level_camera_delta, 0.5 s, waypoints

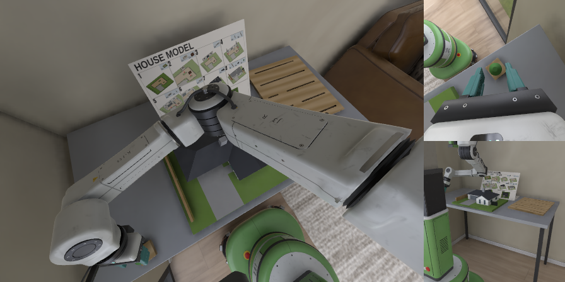R -212 482 -163, 5 88 -48, -99 0 -10, 48. Base. Head -29 69. Camera 1349, 0 93 36, 100 0 0

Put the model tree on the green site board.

R500539490 B500500500 E500500
